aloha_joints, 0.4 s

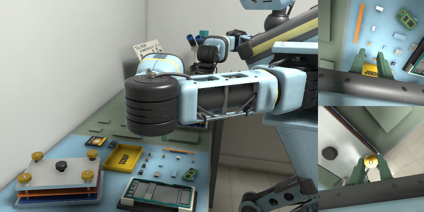R joints 125 48 -98 132 -91 85 104, 379 -177 847, 0 0 -100, -33 -95 0, 29. L joints 119 52 -90 130 -92 90 -85, 395 200 850, -1 0 -100, -29 96 0, 27. Torso joints 341. Base. Camera 113 894 1221, 38 -86 -35, -91 -42 3
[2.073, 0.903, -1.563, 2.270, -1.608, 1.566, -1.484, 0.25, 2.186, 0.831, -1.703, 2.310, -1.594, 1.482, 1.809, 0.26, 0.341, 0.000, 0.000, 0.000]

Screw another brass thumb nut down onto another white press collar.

[2.078, 0.903, -1.560, 2.272, -1.603, 1.569, -1.483, 0.25, 2.187, 0.835, -1.696, 2.316, -1.594, 1.493, 2.684, 0.17, 0.339, 0.000, 0.000, 0.000]
